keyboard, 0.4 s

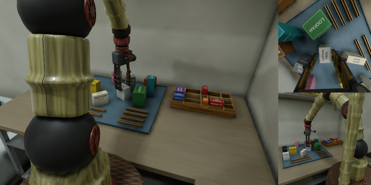R -77 428 853, 0 100 0, -72 0 -69, 54. Base. Camera 515, 1 49 87, 100 -1 0

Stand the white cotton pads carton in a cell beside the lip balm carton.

> f6 s1 x15
